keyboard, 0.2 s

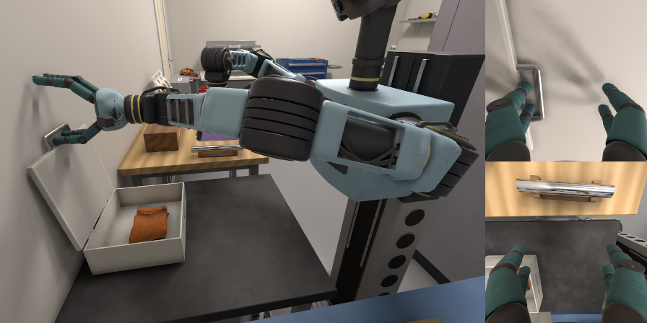R -76 276 749, 0 100 0, 98 0 18, 112, tips 19 -66 131, 19 66 131, -19 66 131, -19 -66 131. L -371 129 482, -98 -4 -19, 3 -100 1, 101, tips 19 60 131, 19 -57 132, -19 -57 132, -19 60 131. Base. Camera 1267, 0 45 89, 100 0 0

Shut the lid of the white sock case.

L> z6 index 0 -2 -1 middle 0 -2 -1
